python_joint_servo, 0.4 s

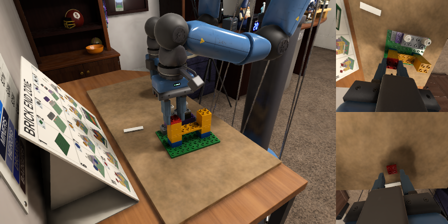R joints -15 -3 107 0 -104 6, 404 -129 59, 0 0 -100, 16 -99 0, 43. L joints -5 16 94 0 -109 -93, 522 181 114, 0 0 -100, -99 13 0, 31. Torso joints 740. Base. Camera 776 605 446, -41 -74 -54, -86 51 -4
right.servo_j([-0.260, -0.048, 1.862, 0.003, -1.813, 0.100])
right.gripper.move(0.043)
left.servo_j([-0.080, 0.272, 1.638, -0.005, -1.909, -1.619])
left.gripper.move(0.031)
torso.move(0.740)
base.move(0.000, 0.000, 0.000)

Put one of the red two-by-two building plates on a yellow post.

right.servo_j([-0.260, -0.056, 1.783, 0.003, -1.726, 0.100])
left.servo_j([-0.082, 0.270, 1.651, -0.004, -1.922, -1.616])
left.gripper.move(0.000)
